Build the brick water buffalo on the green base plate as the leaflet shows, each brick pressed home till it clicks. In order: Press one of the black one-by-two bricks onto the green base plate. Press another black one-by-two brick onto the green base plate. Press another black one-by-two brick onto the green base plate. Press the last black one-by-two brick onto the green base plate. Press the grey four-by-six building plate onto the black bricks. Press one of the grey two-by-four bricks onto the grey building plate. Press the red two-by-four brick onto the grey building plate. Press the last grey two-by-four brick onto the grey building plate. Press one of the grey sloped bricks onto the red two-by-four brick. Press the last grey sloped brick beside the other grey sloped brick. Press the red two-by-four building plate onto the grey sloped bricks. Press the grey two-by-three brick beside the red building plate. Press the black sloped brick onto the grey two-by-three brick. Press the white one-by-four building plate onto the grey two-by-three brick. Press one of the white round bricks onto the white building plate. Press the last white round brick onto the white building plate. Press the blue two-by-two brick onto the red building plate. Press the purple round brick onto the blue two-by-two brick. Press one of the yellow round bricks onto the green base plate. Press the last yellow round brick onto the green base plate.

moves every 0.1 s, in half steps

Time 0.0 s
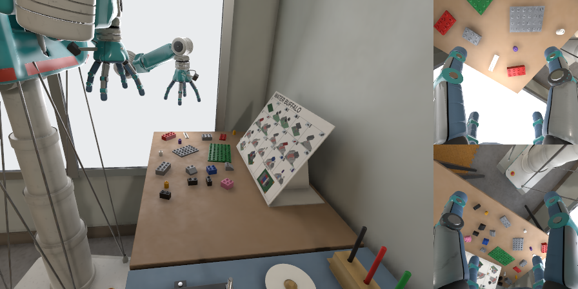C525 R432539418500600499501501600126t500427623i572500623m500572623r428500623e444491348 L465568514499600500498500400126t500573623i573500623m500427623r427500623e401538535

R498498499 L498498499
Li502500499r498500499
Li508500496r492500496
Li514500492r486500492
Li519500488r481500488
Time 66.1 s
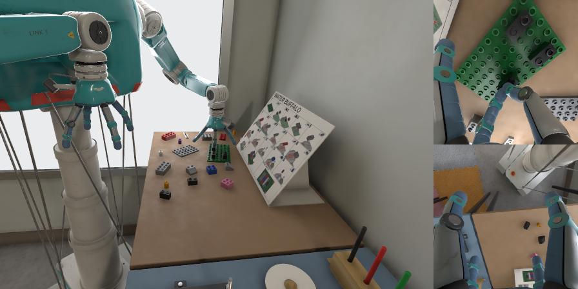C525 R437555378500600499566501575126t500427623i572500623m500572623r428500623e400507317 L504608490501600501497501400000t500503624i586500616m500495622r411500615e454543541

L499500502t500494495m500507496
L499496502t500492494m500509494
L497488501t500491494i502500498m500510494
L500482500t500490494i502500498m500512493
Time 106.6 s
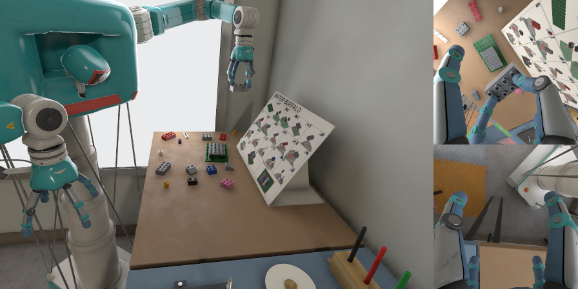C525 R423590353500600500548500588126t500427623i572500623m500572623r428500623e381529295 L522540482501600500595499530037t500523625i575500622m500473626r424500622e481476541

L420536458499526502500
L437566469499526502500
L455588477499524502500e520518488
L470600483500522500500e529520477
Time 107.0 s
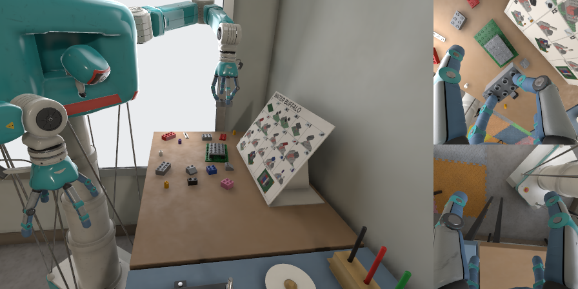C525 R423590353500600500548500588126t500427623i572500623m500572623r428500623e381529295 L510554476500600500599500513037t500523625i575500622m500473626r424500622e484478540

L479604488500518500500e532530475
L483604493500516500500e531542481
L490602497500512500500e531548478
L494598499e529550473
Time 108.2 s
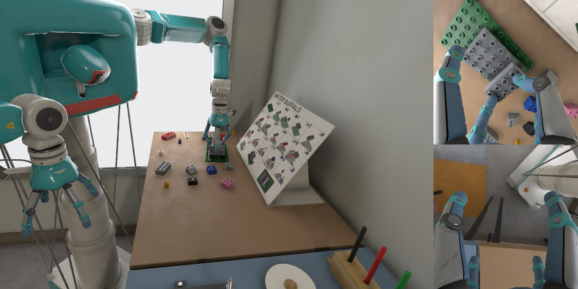C525 R423590353500600500548500588126t500427623i572500623m500572623r428500623e381529295 L506599474500600500600500501037t500523625i575500622m500473626r424500622e496499528

hold
L505500498499498502500
L510502499
L507504499
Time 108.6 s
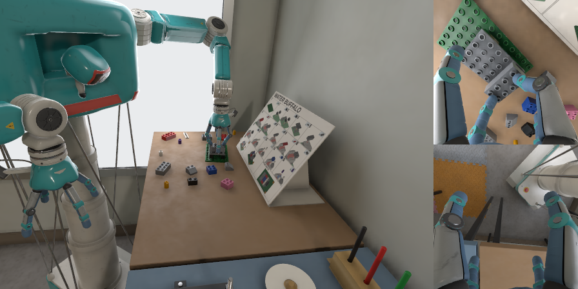C525 R423590353500600500548500588126t500427623i572500623m500572623r428500623e381529295 L507600474499600500600501501037t500523625i575500622m500473626r424500622e497499528

L502504501
L497502501
L497500501
L498500499
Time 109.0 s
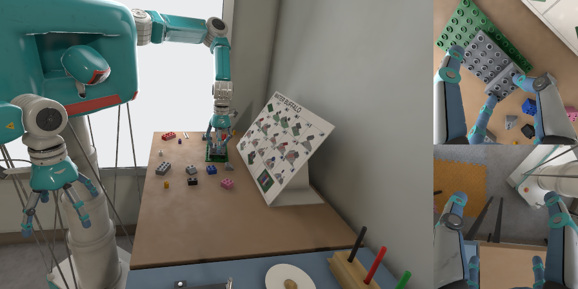C525 R423590353500600500548500588126t500427623i572500623m500572623r428500623e381529295 L507601474499600500600501502037t500523625i575500622m500473626r424500622e497500528

L499500497
L500500500
L502500501
L501504503
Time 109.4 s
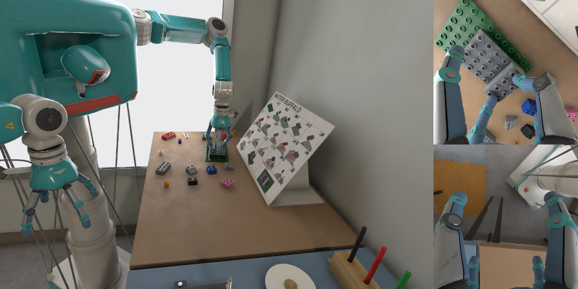C525 R423590353500600500548500588126t500427623i572500623m500572623r428500623e381529295 L507601474499600500600501501037t500522624i575500622m500473626r424500622e497500527

L499510502
L497520501
L497530501499500497500
L497530501500500496500
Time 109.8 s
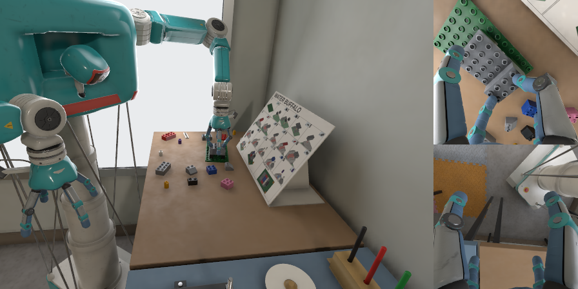C525 R423590353501600500548500588126t500427623i572500623m500572623r428500623e381529295 L507602474500600500600500501037t500522624i575500622m500472625r424500622e497501527

L497528501
L499528502500500504500
L502526501499500511500
hold
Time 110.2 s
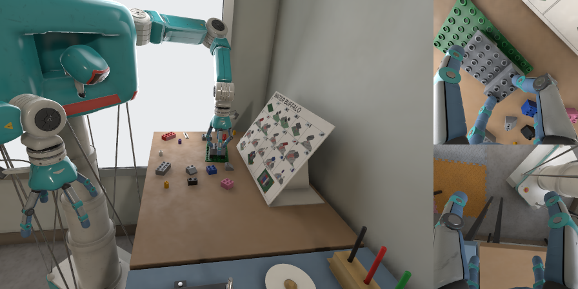C525 R423590353500600500548500588126t500427623i572500623m500572623r428500623e381529295 L508602474497600499600503501037t500521623i575500622m500471625r424500622e497501527

hold
L493518501500500500500
L493508501500500496500
L495502502
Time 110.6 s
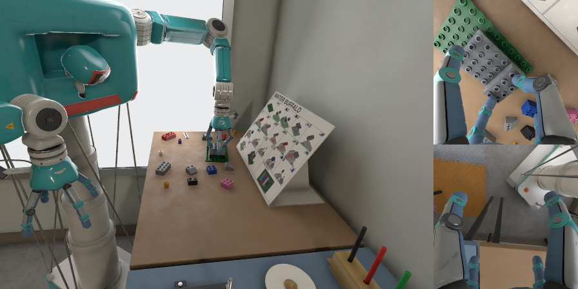C525 R423590353500600500548500588126t500427623i572500623m500572623r428500623e381529295 L507602474499600499600501501037t500522624i575500622m500471625r424500622e497501527

L496496500
hold
hold
hold
L499496502t500468479i502500499m500548465r499500499
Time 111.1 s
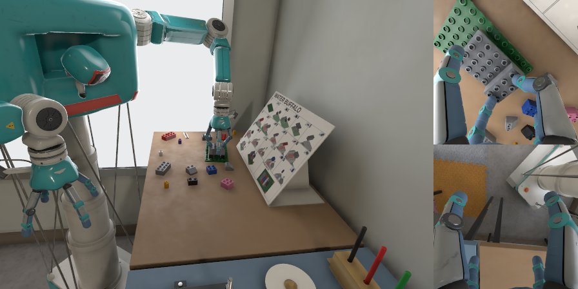C525 R423590353500600500548500588126t500427623i572500623m500572623r428500623e381529295 L507602474499600499600501501037t500521624i575500622m500471625r424500622e497500528

Lt500484490i509500495m500531483r491500495
L500496500t500504498i515500491m500506496r484500490
L500496500t500512500i515500491m500495498r485500490
Lt500512500i511500493r489500492
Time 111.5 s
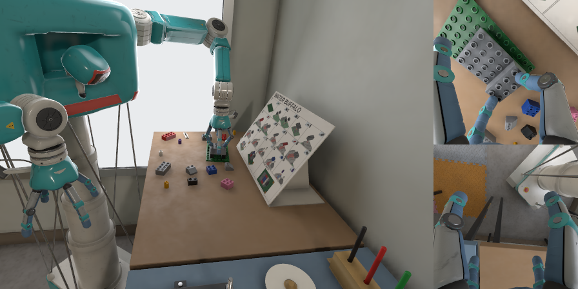C525 R423590353500600500548500588126t500427623i572500623m500572623r428500623e381529295 L507601474499600499600501501044t500529623i590500613m500472623r410500613e497500528

Li507500495m500491500r493500495
Lt500503500i505500496m500496500
Lt500499500m500499500r497500498
L498486499
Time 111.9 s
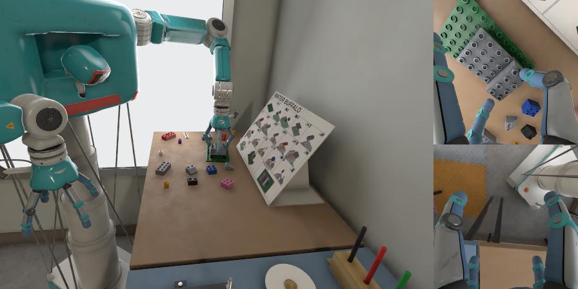C525 R423590353500600500548500588126t500427623i572500623m500572623r428500623e381529295 L507601474499600499600501501055t500534623i596500609m500466623r404500609e497500528

L498466499
L494452485
L489448462
L484454434500502500500
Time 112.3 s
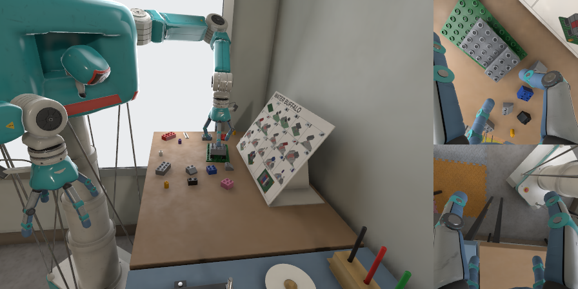C525 R423590353500600500548500588126t500427623i572500623m500572623r428500623e381529295 L506591468499600499600501501054t500533623i597500608m500466623r404500609e497496528

L479466415502504501500e532498442
L476476407502504501500
L477480405500504500500
L477482405500506500500
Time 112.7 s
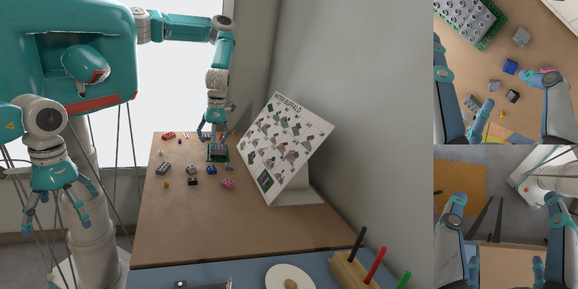C525 R423590353500600500548500588126t500427623i572500623m500572623r428500623e381529295 L501587447499600500600501498054t500533623i597500608m500466623r404500609e504498513

L476482404500506500500
L476482404498506499500
L476482404498506499500
L475482406500504500500e508502404
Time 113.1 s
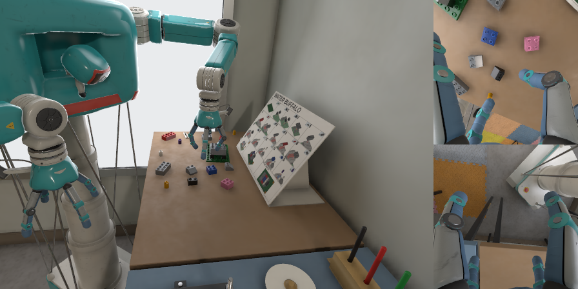C525 R423590353500600500548500588126t500427623i572500623m500572623r428500623e381529295 L496583426499600500600501493054t500533623i597500608m500466623r404500609e508500494

L476480404500504500500
L476480404500506500500
L476482404498506499500
L476482407498506499500
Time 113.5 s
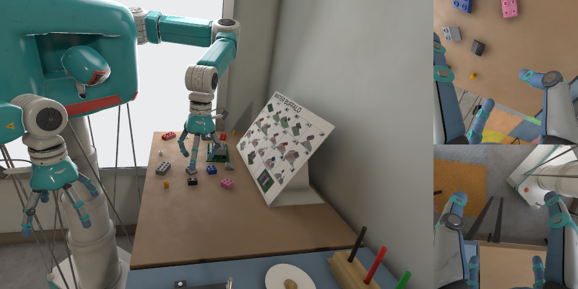C525 R423590353500600500548500588126t500427623i572500623m500572623r428500623e382529295 L491580405499600500599501490054t500533623i597500608m500466623r404500609e507501473

L477480405500504500500
L476482407500504500500
L477486414498504499500
L481492423499504497500
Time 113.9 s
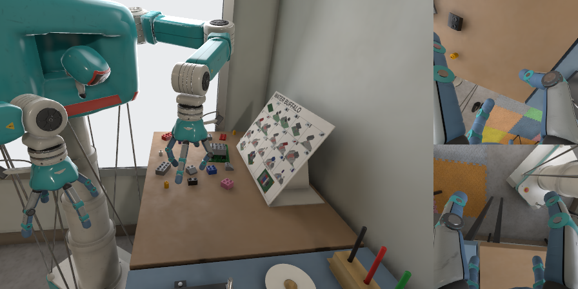C525 R423590353500600500548500588126t500427623i572500623m500572623r428500623e382529295 L486577385499600500599501486054t500533623i597500608m500466623r404500609e501503455

L482498433e467504436
L485506448500502500500e471506449
L491516467
L495518484
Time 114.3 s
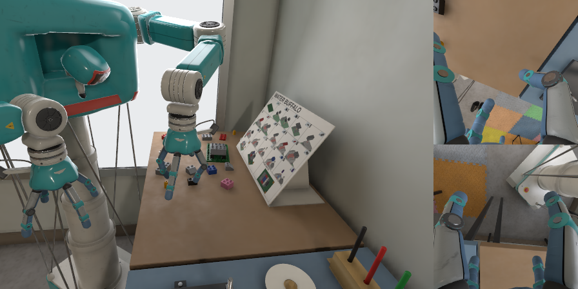C525 R423590353500600500548500588126t500427623i572500623m500572623r428500623e382529295 L484579375500600501599501485054t500533623i597500608m500466623r404500609e495504444

hold
L498500499
hold
hold
B500500502
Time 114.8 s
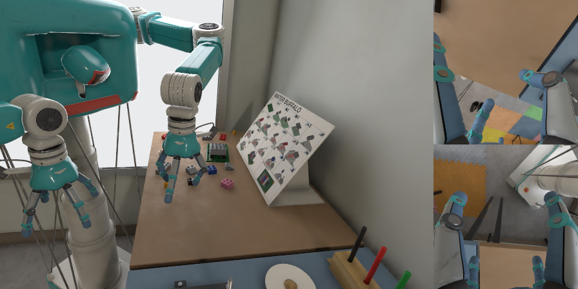C525 R423590353500600500548500588126t500427623i572500623m500572623r428500623e381529295 L484580374500600500599500485054t500533623i597500608m500466623r404500609e494506443

B500500507
B500500515
B500500523
L498496503 B500501530
